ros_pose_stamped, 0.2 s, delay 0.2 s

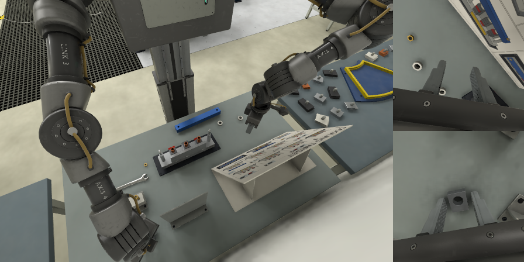R 606 -323 13, 0 0 -100, -68 74 0, 42. L 370 200 112, 0 0 -100, 62 -78 0, 42. Base. Camera 675 -163 741, -50 19 -85, 37 93 -1
right_pose: {position: {x: 0.6058, y: -0.3227, z: 0.0132}, orientation: {x: -0.362, y: 0.932, z: 0.000, w: 0.000}}
right_gripper: {position: 0.0424}
left_pose: {position: {x: 0.3704, y: 0.1996, z: 0.1116}, orientation: {x: 0.944, y: 0.330, z: 0.001, w: 0.000}}
left_gripper: {position: 0.0424}
base: {forward: 0.0000, left: 0.0000, turn_left: 0.000}

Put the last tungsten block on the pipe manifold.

right_pose: {position: {x: 0.6060, y: -0.3227, z: 0.0131}, orientation: {x: -0.362, y: 0.932, z: 0.000, w: 0.000}}
right_gripper: {position: 0.0000}
left_pose: {position: {x: 0.3702, y: 0.1999, z: 0.1117}, orientation: {x: 0.944, y: 0.331, z: 0.002, w: 0.001}}
